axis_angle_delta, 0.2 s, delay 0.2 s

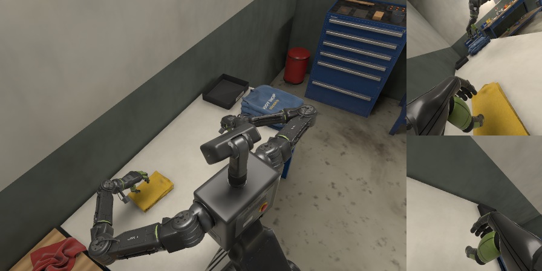R 404 -339 201, 20 -7 -98, 93 -31 21, 31, tips 15 24 124, 21 70 125, 4 70 125, -13 71 122, -28 73 109. L 491 172 114, 4 -29 -95, -12 95 -30, 47, tips 15 -16 124, 21 -78 125, 4 -78 125, -13 -78 122, -28 -81 109. Base. Camera -336 425 1294, 53 -43 -73, -68 -74 -6

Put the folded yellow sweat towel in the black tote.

right position: 0.0 0.0 0.0; gripper: 3.1; thumb: 0.0 0.1 0.0; index: 0.0 0.0 0.0; middle: 0.0 0.0 0.0; ring: 0.0 0.0 0.0; little: 0.0 0.0 0.0
left position: -0.5 6.0 -2.3; rotation: -0.99 -0.10 -0.02 15.1; gripper: 5.4; thumb: 0.0 0.3 0.0; index: 0.0 -0.3 0.0; middle: 0.0 -0.4 0.0; ring: 0.0 -0.3 0.0; little: 0.0 -0.3 0.0
base: 0.0 0.0 0.0
